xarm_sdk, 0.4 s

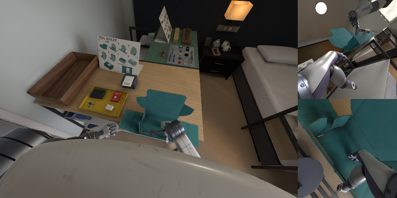R 298 -56 916, -31 -13 -94, 90 29 -33, 96, tips 16 -9 123, 21 106 124, 4 106 125, -13 107 122, -28 104 102. L 270 276 835, 43 -63 -65, -36 54 -76, 82, tips 15 2 125, 21 -95 126, 4 -96 125, -13 -96 122, -28 -97 106. Base. Head 11 57. Camera 115 13 1602, 53 11 -84, 20 -98 0
right.set_servo_cartesian([298.0, -56.3, 916.3, -160.5, 1.8, 108.8])
right.set_gripper_position(850)
right.move_thumb(15.5, -8.6, 123.0)
right.move_index(21.1, 105.5, 124.3)
right.move_middle(4.0, 106.0, 125.2)
right.move_ring(-12.5, 107.1, 121.9)
right.move_little(-28.2, 104.1, 102.2)
left.set_servo_cartesian([269.5, 275.6, 834.8, -130.3, 0.1, -145.9])
left.set_gripper_position(730)
left.move_thumb(14.6, 1.8, 124.9)
left.move_index(20.7, -95.5, 125.7)
left.move_middle(3.8, -95.8, 124.8)
left.move_ring(-12.9, -96.1, 121.9)
left.move_little(-28.0, -97.0, 106.2)
base.move(0.0, 0.0, 0.0)
head.move(11.4, 57.4)

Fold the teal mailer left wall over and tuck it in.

right.set_servo_cartesian([292.6, -56.9, 901.7, -156.5, 1.1, 109.6])
right.move_thumb(15.4, -7.7, 123.3)
right.move_index(21.1, 105.5, 124.4)
right.move_middle(7.8, 121.7, 123.3)
right.move_ring(-12.4, 107.1, 122.0)
right.move_little(-28.1, 103.7, 102.8)
left.set_servo_cartesian([274.8, 269.0, 908.6, -137.2, -0.2, -152.2])
left.set_gripper_position(729)
left.move_thumb(14.7, 1.0, 124.9)
left.move_index(20.7, -94.8, 125.7)
left.move_middle(3.8, -96.3, 124.7)
left.move_ring(-12.8, -96.3, 121.9)
left.move_little(-27.4, -96.5, 106.2)
base.move(0.0, -0.2, 0.0)
